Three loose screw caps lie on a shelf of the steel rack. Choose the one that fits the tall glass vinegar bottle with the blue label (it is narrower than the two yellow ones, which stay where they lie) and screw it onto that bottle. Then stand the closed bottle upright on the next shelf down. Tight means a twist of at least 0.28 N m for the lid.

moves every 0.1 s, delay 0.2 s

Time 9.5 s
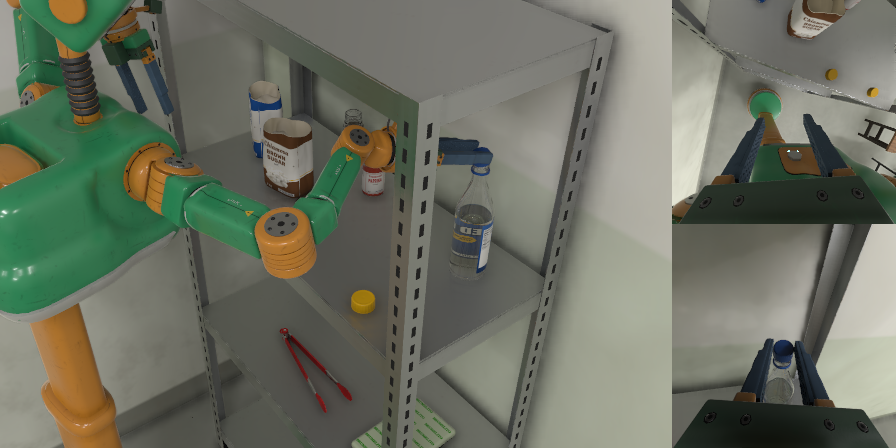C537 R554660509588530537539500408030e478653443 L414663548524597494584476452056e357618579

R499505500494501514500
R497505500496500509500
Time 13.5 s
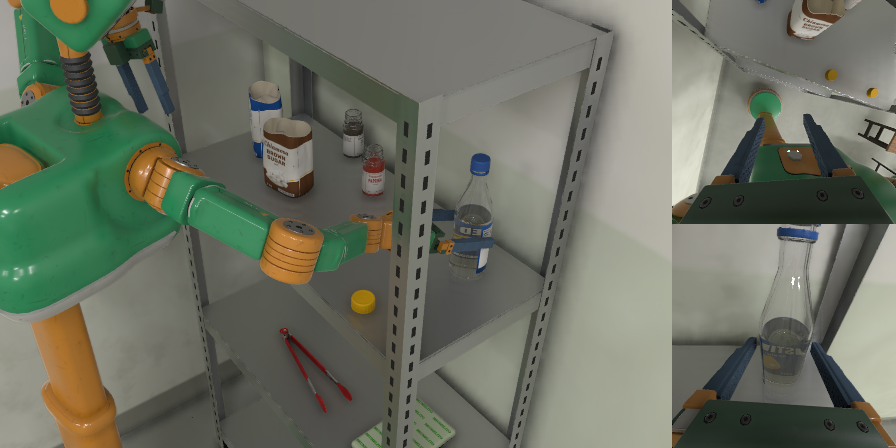C537 R556699510583532546549500413080e479658445 L414662548524597494584476452056e357618579

hold
hold
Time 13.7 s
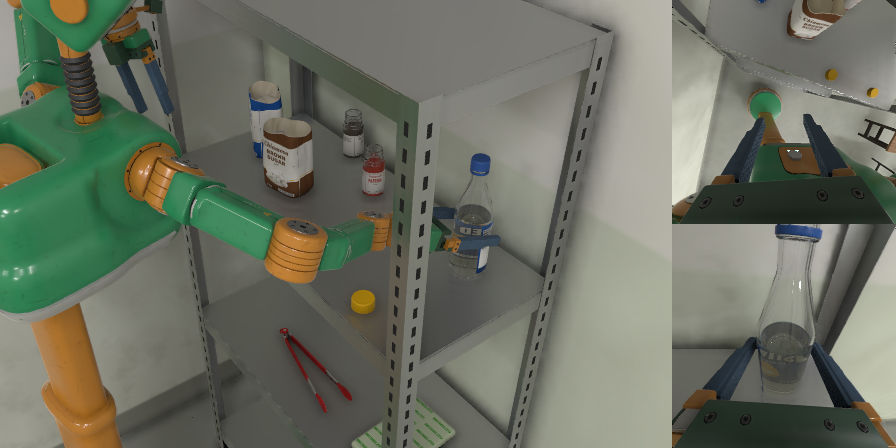C537 R558699511583532546548500413080e480659446 L414662548524597494584476452056e357618579

R498500500500500500460
R498500500500500500460
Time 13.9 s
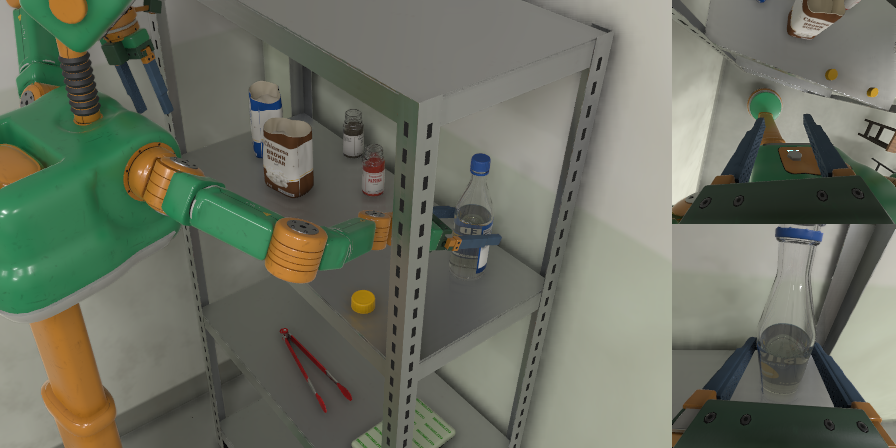C537 R558698511583532546548500412080e480659446 L414662548524597494584476452056e357618579

R498499500500500499460
R499499500500500499490
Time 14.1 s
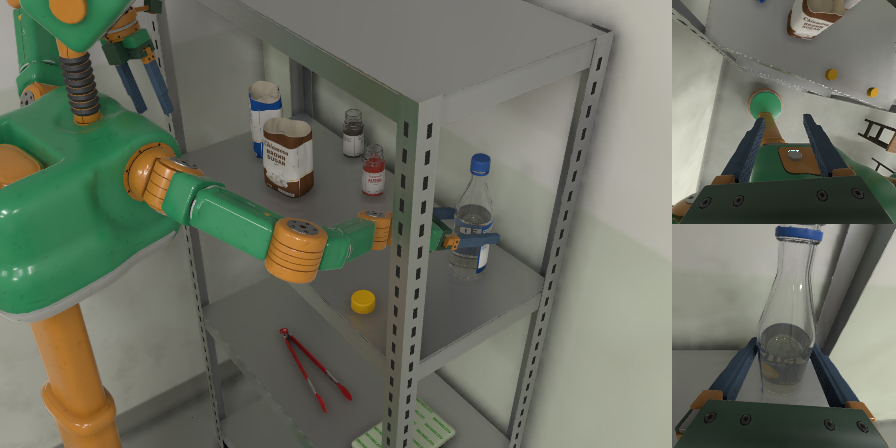C537 R558699511583532546548500413064e480659446 L414662548524597494584476452056e357618579

R499499500500500500490
R499499500500500500490
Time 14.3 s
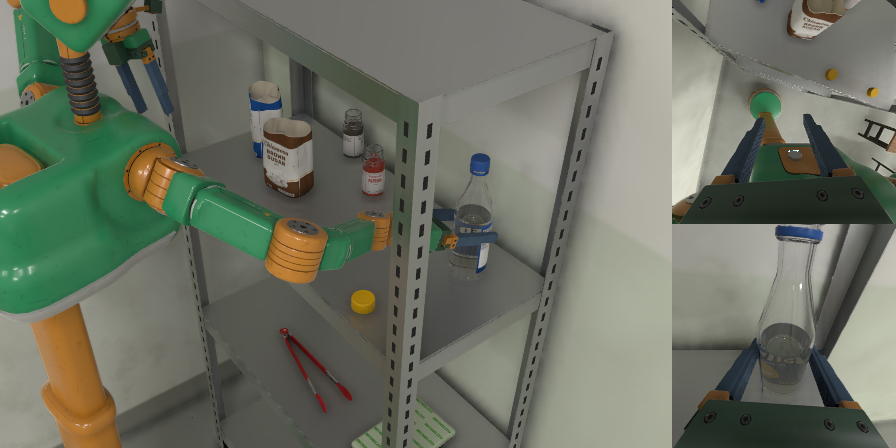C537 R558699511583532546548500413064e480659446 L414662548524597494584476452056e357618579

hold
hold
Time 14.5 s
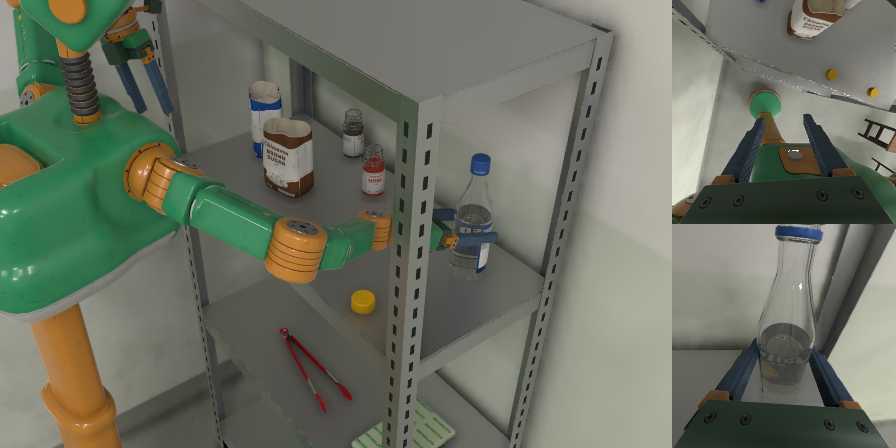C537 R558699511583532546548501412064e480659446 L414662548524597494584476452056e357618579

hold
hold
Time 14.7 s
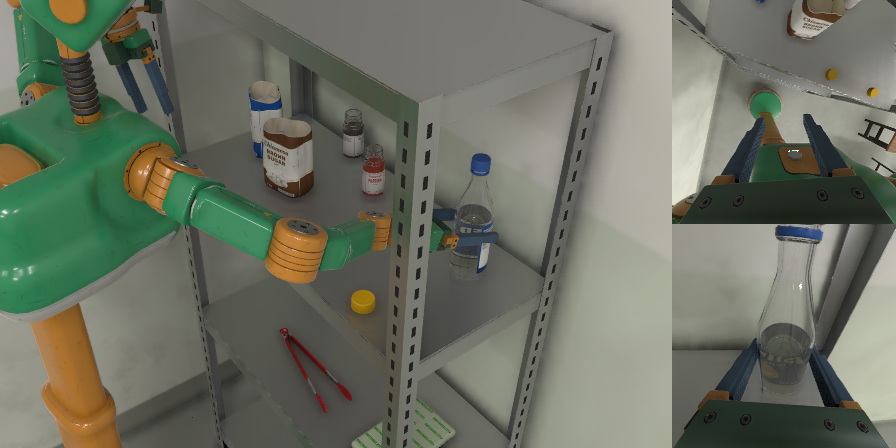C537 R558699511583532546548500412064e480659446 L414662548524597494584476452056e357618579

R497493499
R494486500
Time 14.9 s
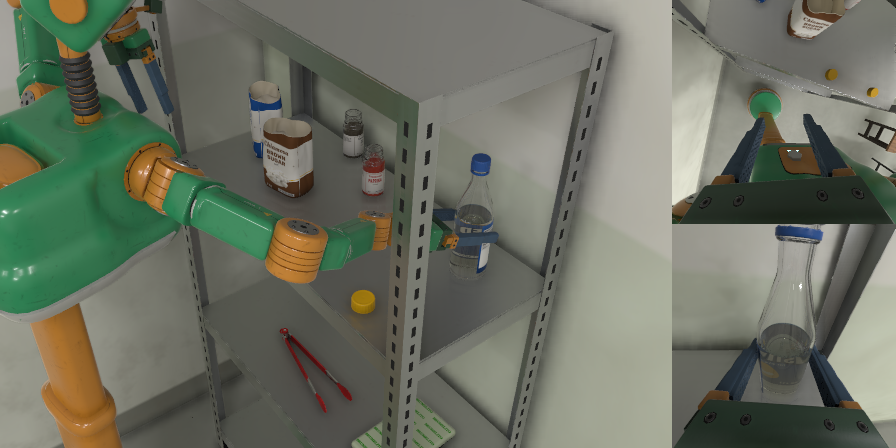C537 R558699511583532546548500412064e480659446 L414662548524597494584476452056e357618579

R487476508500497499500
R477472518500494499500
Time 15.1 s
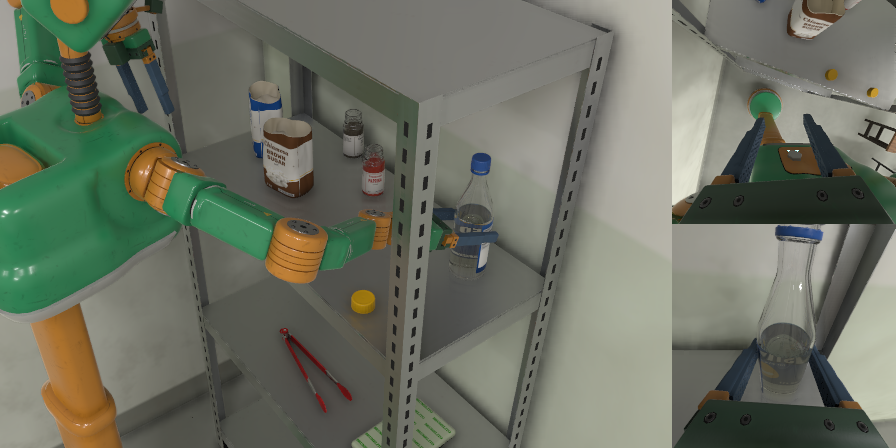C537 R557697511583533546548501412064e479658445 L414662548524597494584476452056e357618579

R468475531500491498500
R463484541501488498500
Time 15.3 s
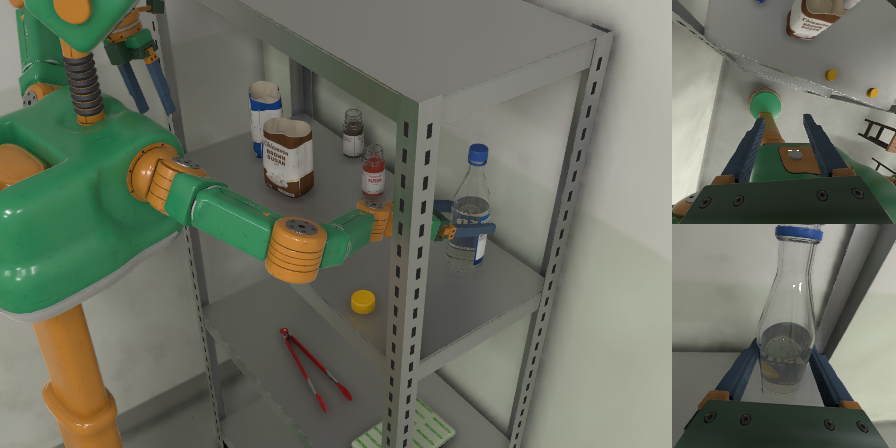C537 R554692514581533549552500414064e478656443 L414662548524597494584476452056e357618579

R461491545501487499500
R461493545501487500500
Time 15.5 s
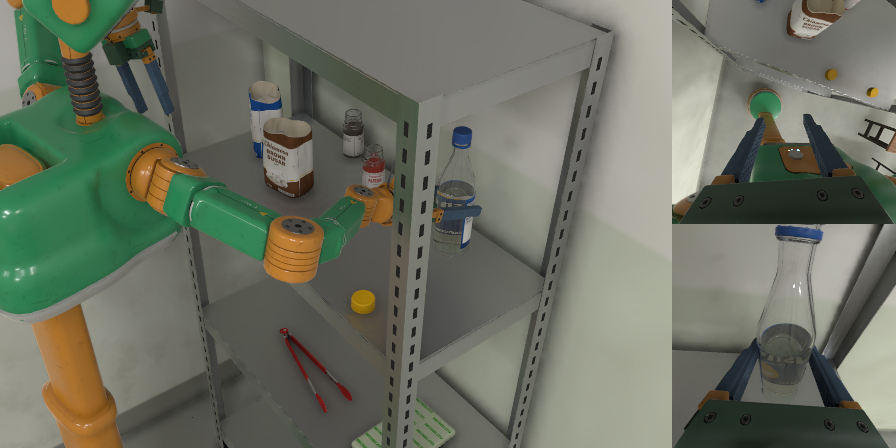C537 R546689522577532555558500419064e479657444 L414662548524597494584476452056e357618579

R459494543501486500500
R456494541501484499500e508502513
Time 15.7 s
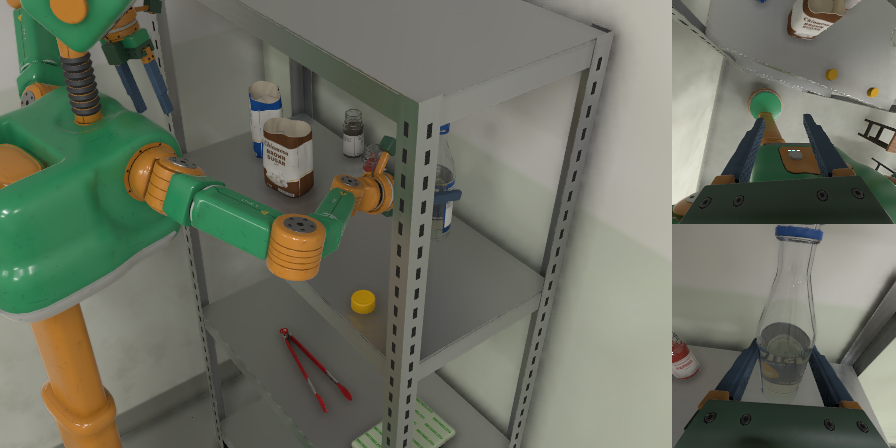C537 R538688532572533562565500424064e481658447 L414662548524597494584476452056e357618579

R452494536501482499500
R449494532500481499500
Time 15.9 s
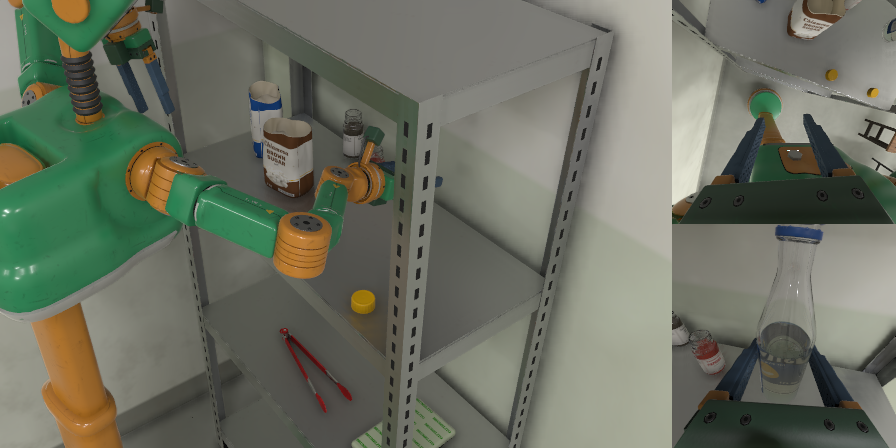C537 R530688540564532569573500432064e482659449 L414662548524597494584476452056e357618579

R448497527500481500500
R449498522501481500500
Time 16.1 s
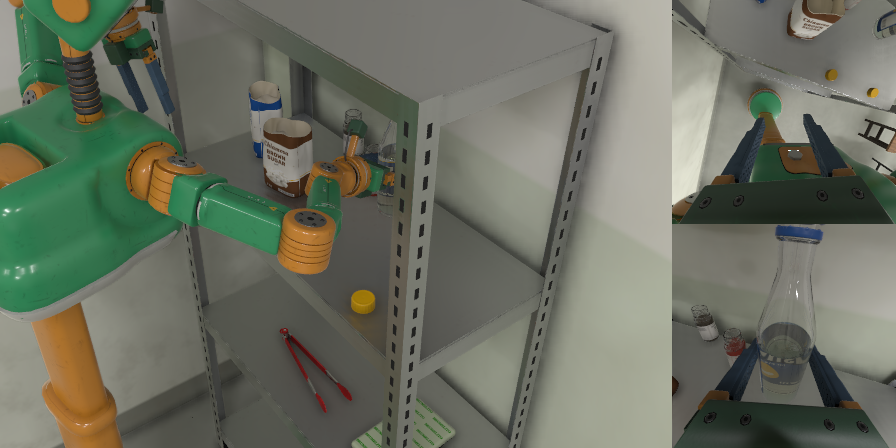C537 R520687547555533577582500442064e483659451 L414662548524597494584476452056e357617579

R450499516501481500500
R450500512500481500500
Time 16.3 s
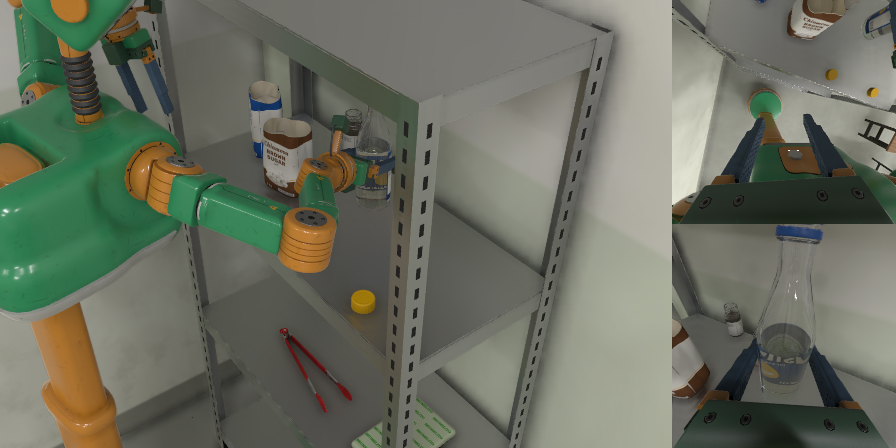C537 R509687552543532584589500454064e483659451 L414662548524597494584476452056e357617579

R450501508500480500500
R450501505501480499500
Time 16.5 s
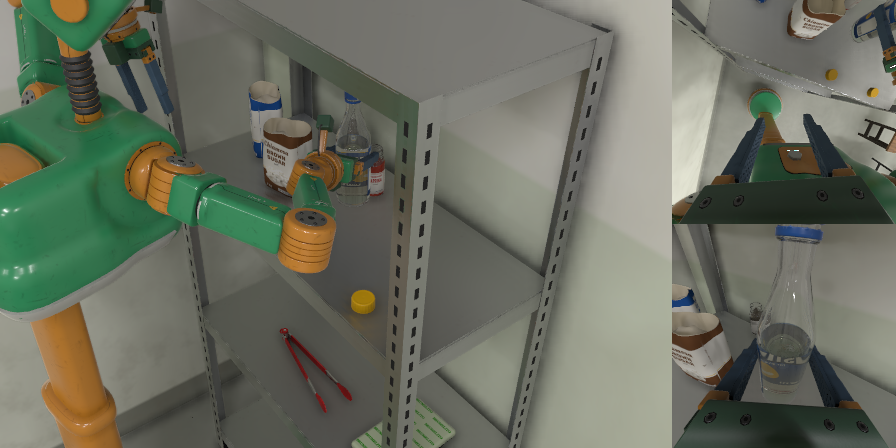C537 R499687555532533589594500466064e483659451 L414662548524597494584476452056e357617579

R451501503501481500500
R450502502500481500500
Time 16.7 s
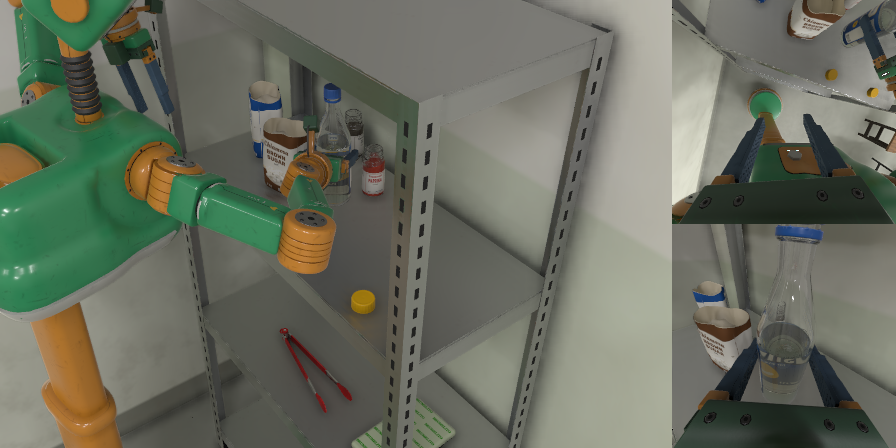C537 R489688556519532593598500480064e483659450 L414662548524597494584476452056e357617579

R449502502500480500500
R449502503500480500500
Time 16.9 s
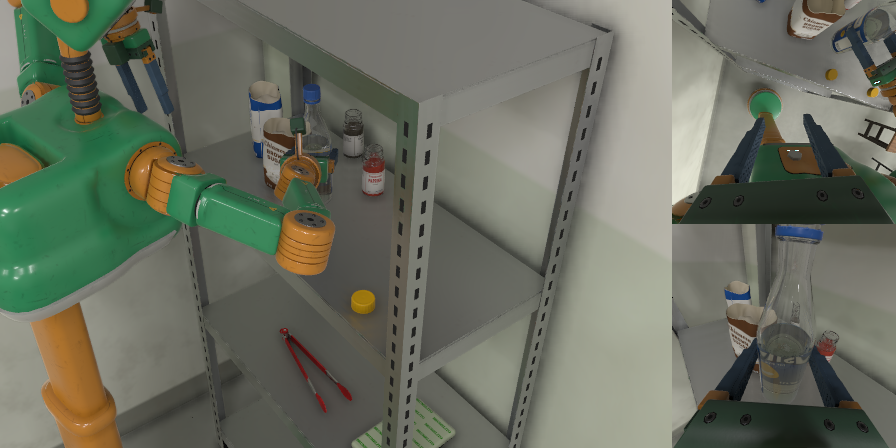C537 R480689557506532594600500494064e483659450 L414662548524597494584476452056e357617579

R447502504500481500500
R446503504501481500500
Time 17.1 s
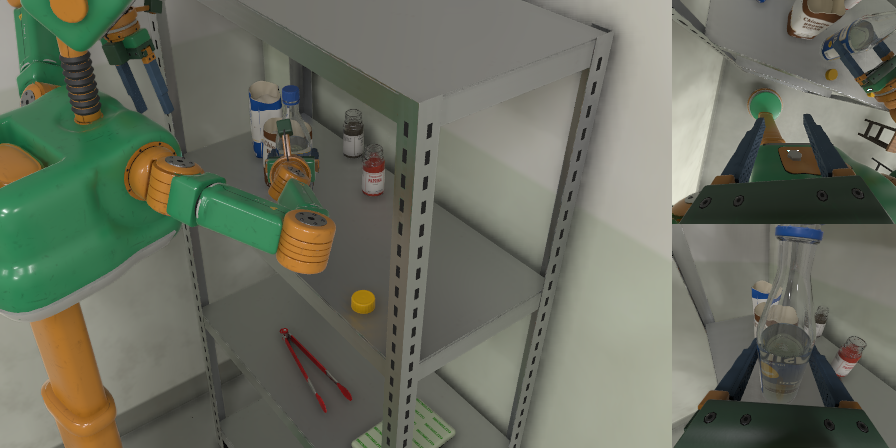C537 R469689557492532594600500508064e483659452 L414662548524597494584476452056e357617579

R444503505501480500500
R444503506500481500500
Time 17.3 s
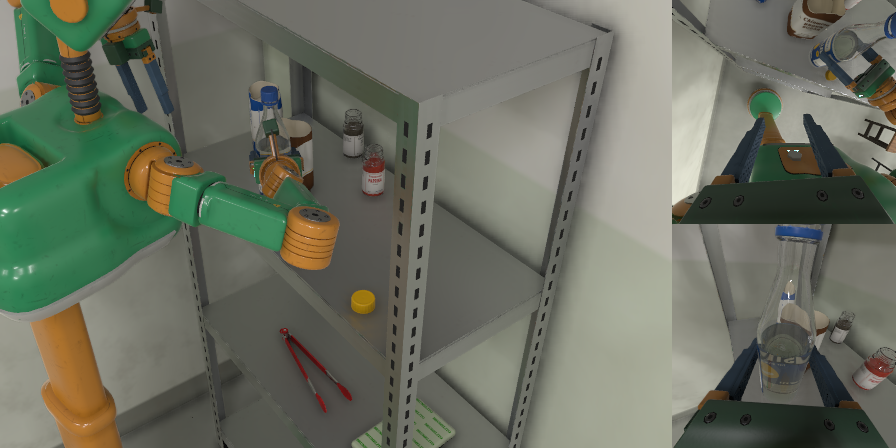C537 R458690558480532593598500522064e485660455 L414662548524597494584476452056e357617579

R442503507500481500500
R441504508500481500500 L498500499
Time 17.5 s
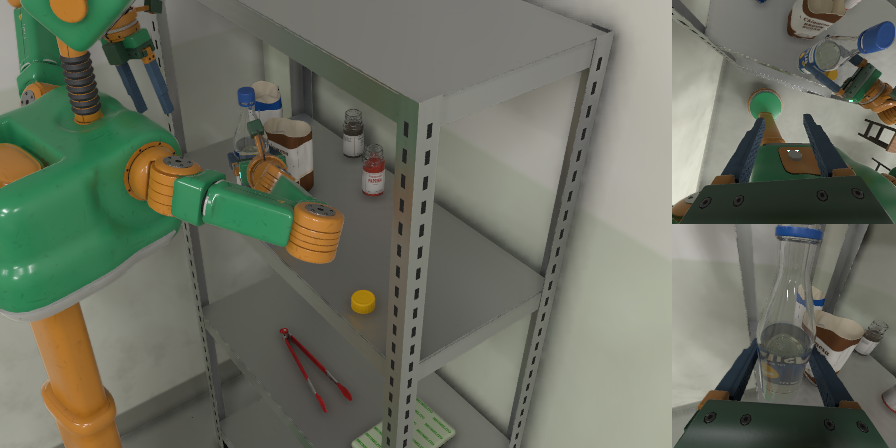C537 R447691560467532589594500535064e487661461 L414662548524597494584476452056e357617579

R442506509500482500500 L497500498499498501500
R443509508500484500500 L497500496497495503500
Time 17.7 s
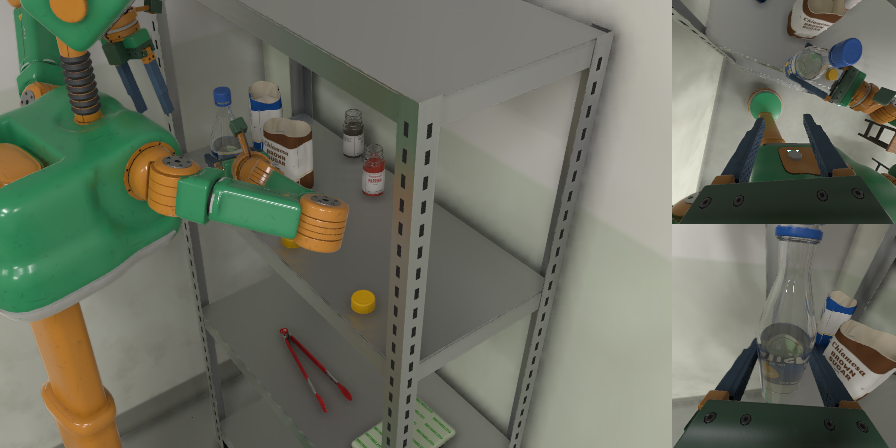C537 R435692562455532583588500547064e488663470 L414662548524597494584476452056e357617579

R447517506501487500500 L496501495496490506500
R454526503500490500500 L495503495496486508500
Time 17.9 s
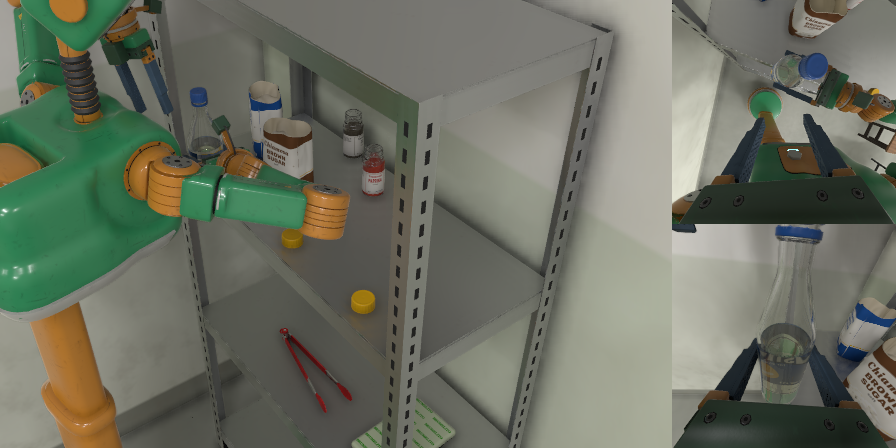C537 R423695565446532578582500557064e488666480 L413662548522597494586477455056e358617578

R464535498500496501500 L495507497496484509500
R474542495500501501500 L496511500497484509500
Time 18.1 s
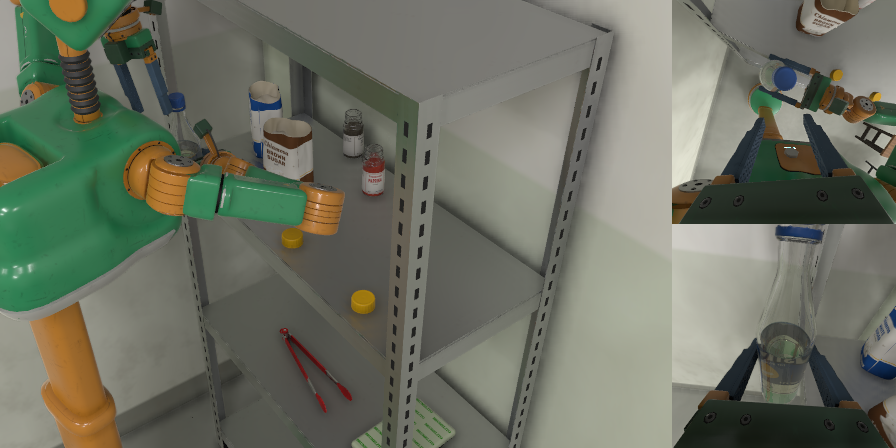C537 R413700566440532574578500563064e485673487 L412663547517598493592481465056e360616578

R485545492500504500500 L497516505499483508500
R493541491499505500500 L497521510502482507500
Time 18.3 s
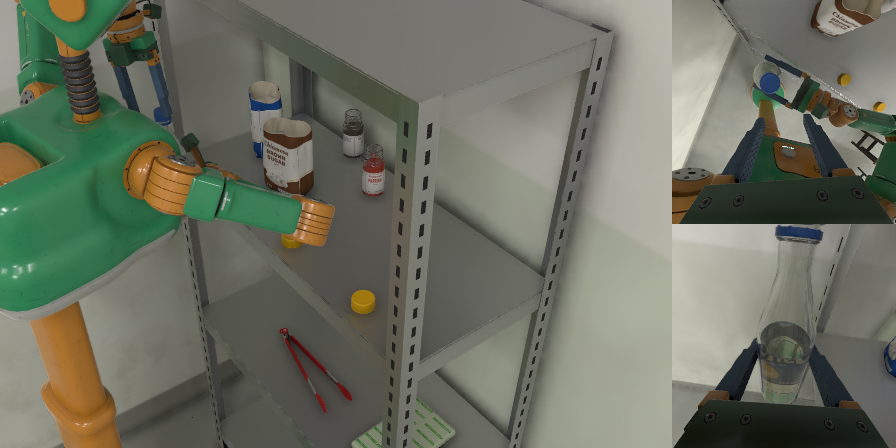C537 R407710566441531574578500562064e479684487 L411665548511599491596487477056e361615578

R497530492499505500500 L497525515503483506500
R499519495499504500500 L498526518504484506500
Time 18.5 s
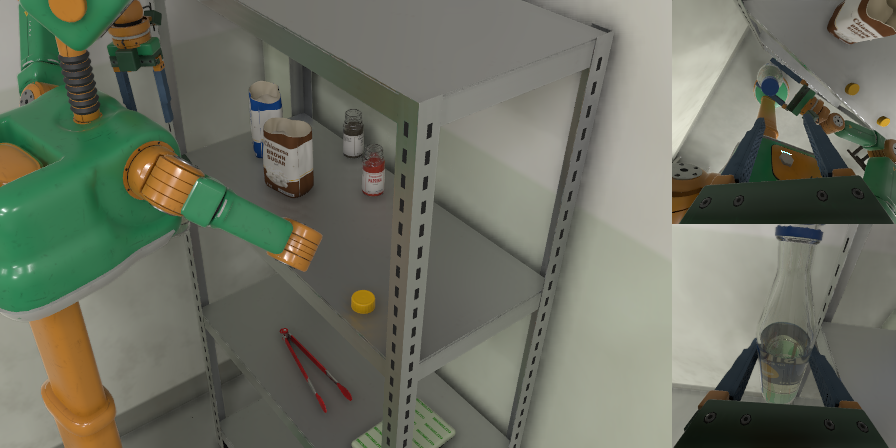C537 R406719564444532576580500559064e474691483 L411670550507600493599493490056e362616578

R499508497 L498521515505488505500
R499502498 L499514510504492502500
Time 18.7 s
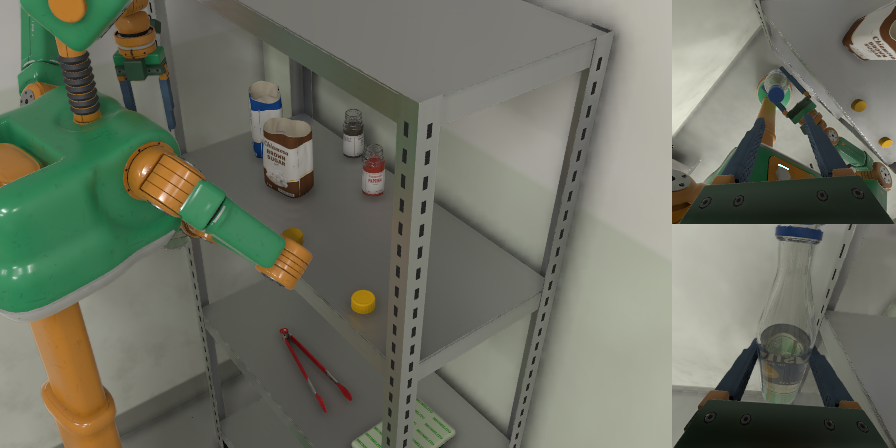C537 R406724563446532578582500557064e471694480 L410676554502600496600498501056e363617579

L500507505502496501500
L500503501
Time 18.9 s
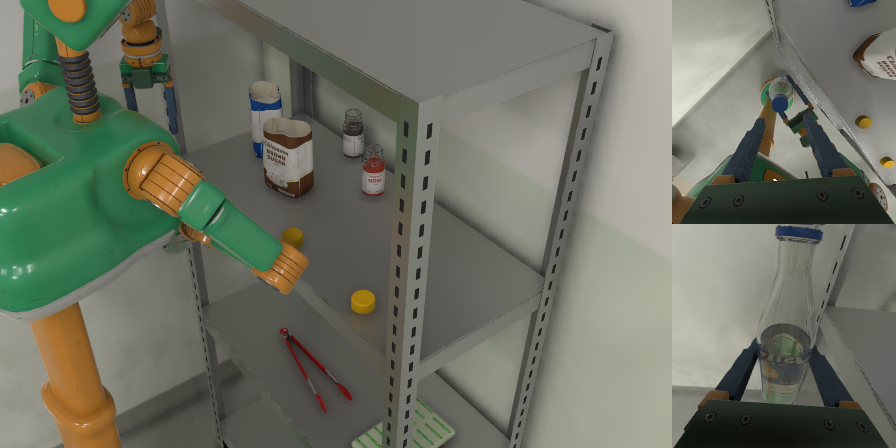C537 R406724563447533578583500556064e471695480 L410679557500600499600500508056e364617580

L499500498501500500500
L499500498
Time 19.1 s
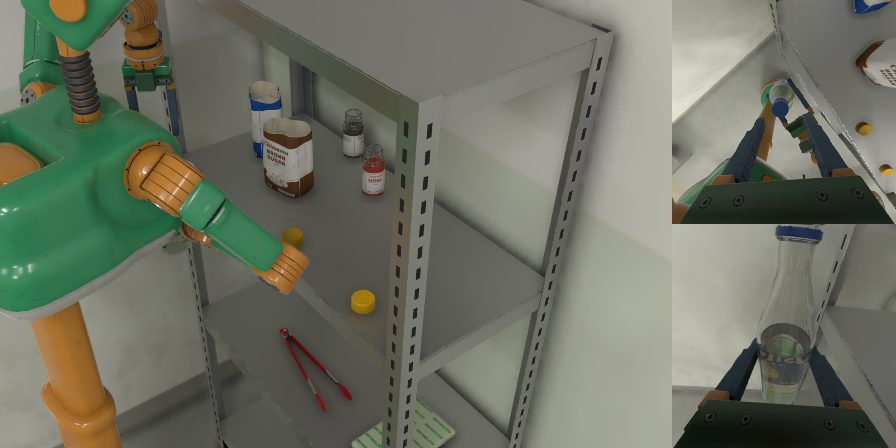C537 R405724563446533578582500557064e471695480 L410680558499600499600501509056e364618580

R500499498
hold
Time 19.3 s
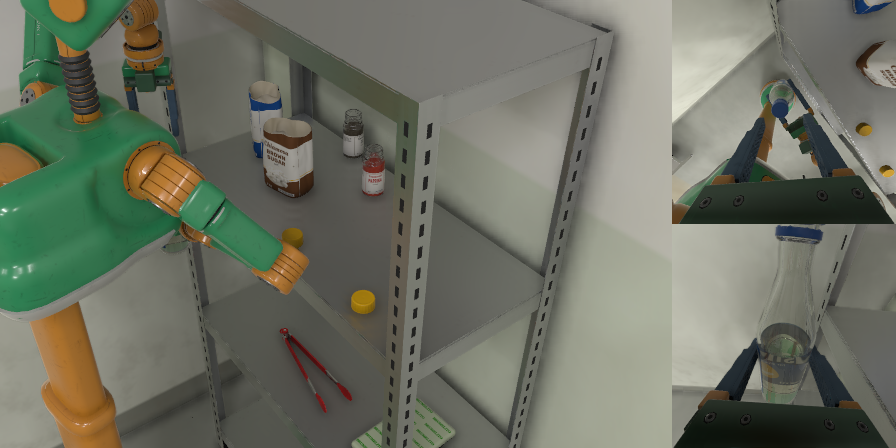C537 R405724563446533578582500557064e471695480 L410680557500600500600500509056e364617580

L500499498
hold
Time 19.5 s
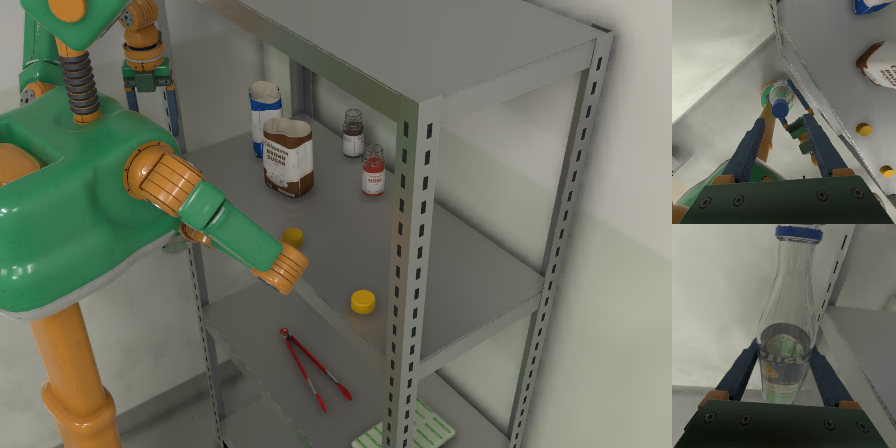C537 R405725563446533578582500557064e471695480 L410680558500600500600500509056e364617580

R500498498501500500500
R501498497
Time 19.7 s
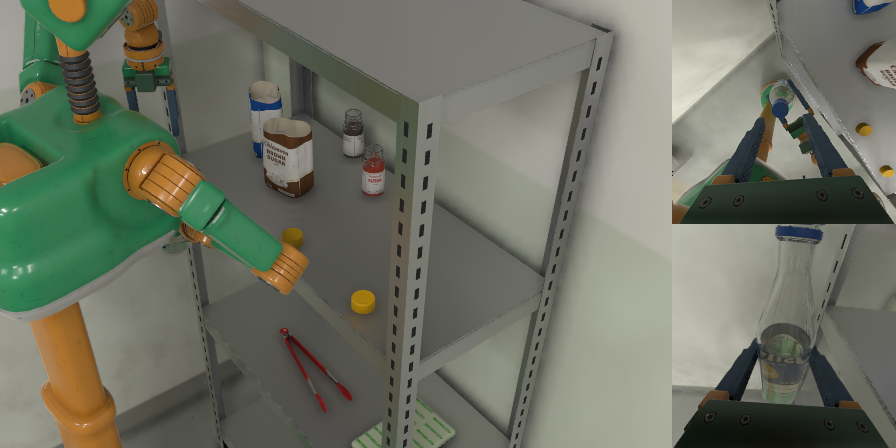C537 R406725563446533578582500557064e471695480 L410680558500600500600500509056e364617580

hold
hold
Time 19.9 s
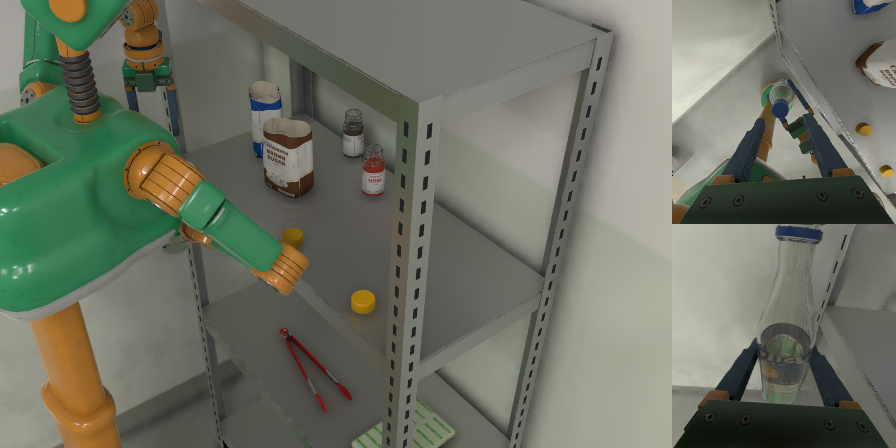C537 R406725563446532578582500557064e471695479 L410680557500600500600500509056e364617580

hold
L498506501
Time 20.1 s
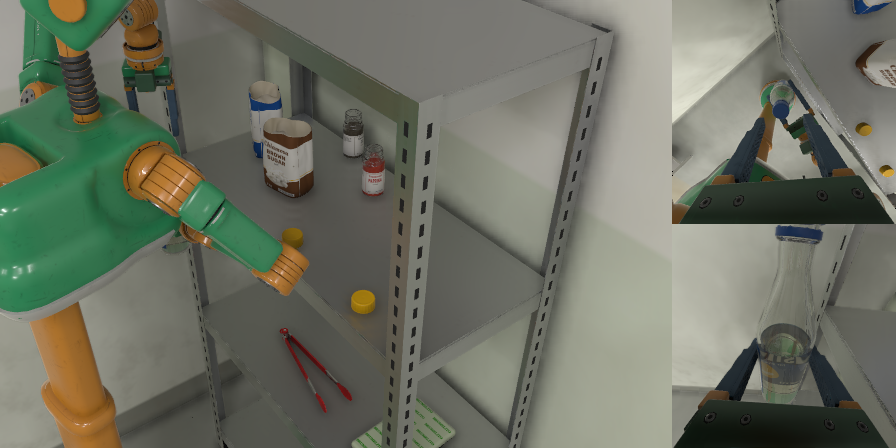C537 R406725563446532578582500557064e471695479 L410680557500600500600500509056e364617580

L496512503e496503502
L496517503
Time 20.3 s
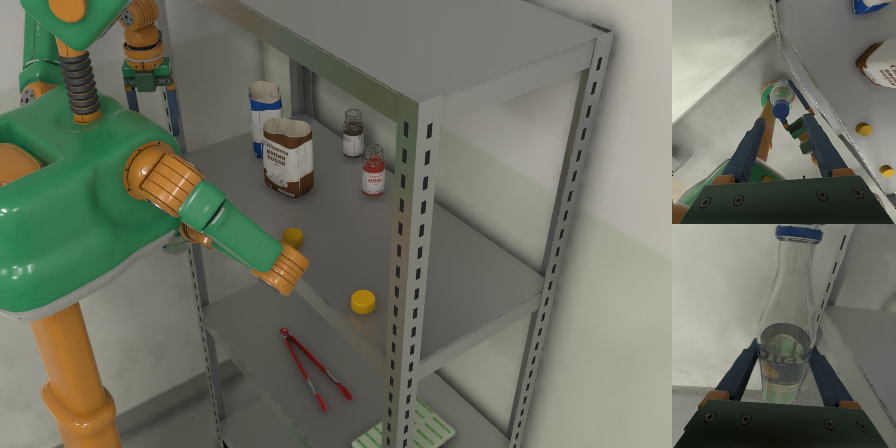C537 R406725563446532578582500557064e471695479 L410681558500600500600500509056e364618580

L497519502
L498518501
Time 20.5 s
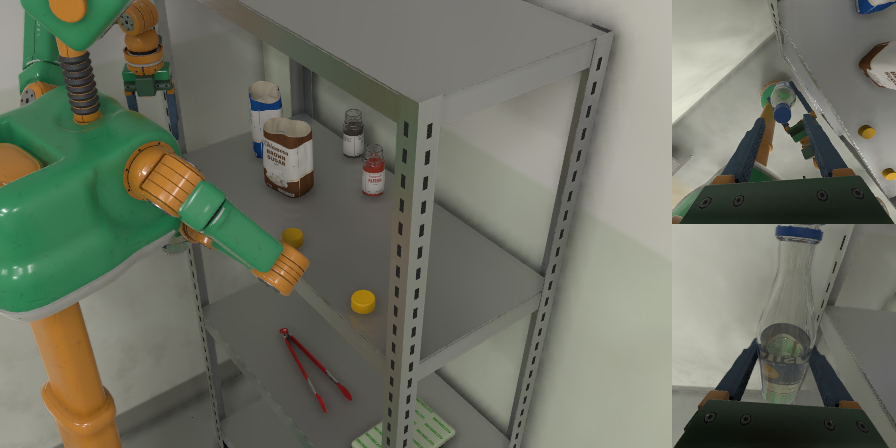C537 R406725563446532578582500557064e471695479 L409685559500600500600500509056e363619581

R500499498 L499514500
L500508498
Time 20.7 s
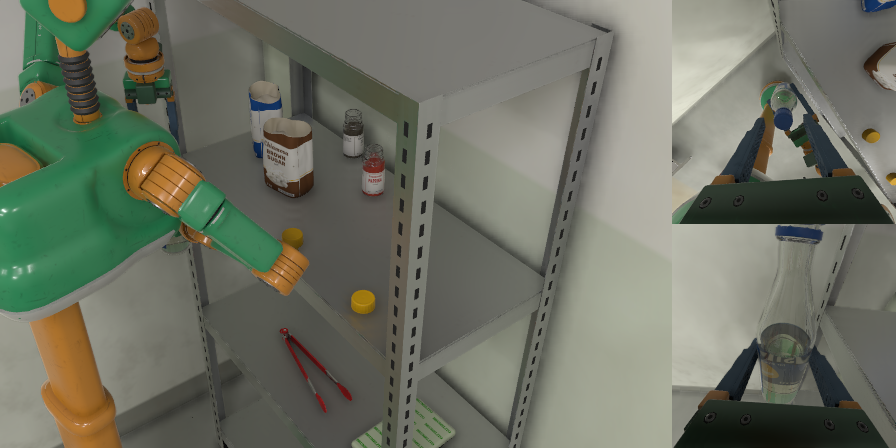C537 R406724563447532578582500557064e471695479 L408689559500600499600501509056e364620582

hold
hold
